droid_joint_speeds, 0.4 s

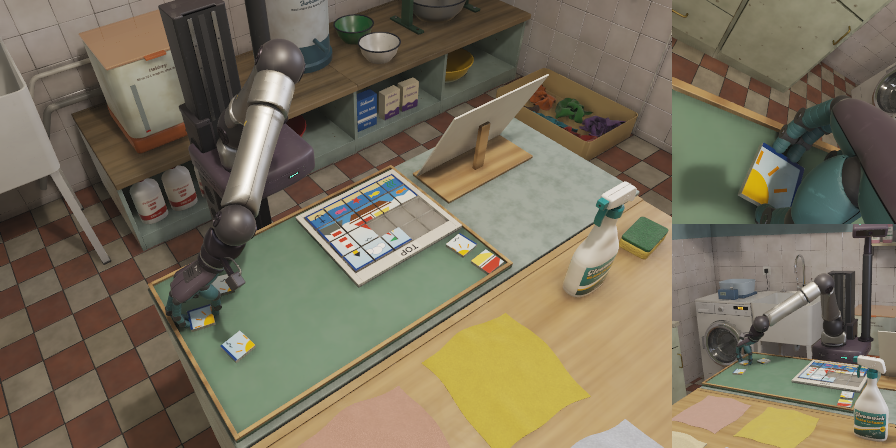R joints -6 40 -48 91 -10 48 80, 471 -331 26, -1 -1 -100, -25 -97 2, 45, tips 15 15 124, 23 74 125, 6 75 125, -10 40 61, -21 40 55. Torso joints 510. Base. Camera 1216 -446 950, -60 37 -70, 57 82 -5

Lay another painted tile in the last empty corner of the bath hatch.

[-0.24, -0.33, -0.02, 0.24, -0.20, -0.17, -0.24, 0.68, 0.000, 0.000, 0.000, 0.000, 0.000, 0.000, 0.000, 0.000, 0.000, 0.000, 0.001, -0.007, -0.002, 0.003, -0.006, 0.000, 0.000, 0.000, 0.000]
